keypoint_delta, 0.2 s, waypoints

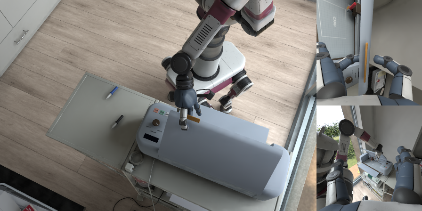R -6 595 907, 35 7 -93, -94 3 -35, 126, tips 0 -75 145, 23 74 147, 0 74 147, -23 74 147. L 77 917 343, 8 73 -68, -30 -63 -71, 20, tips 0 19 129, 23 -99 133, 0 -19 131, -23 -102 130. Camera 2092, -3 91 42, 100 3 0

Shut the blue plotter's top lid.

R500500500 L512542544507472481507485481t500501501i500496496m500500500r500499500
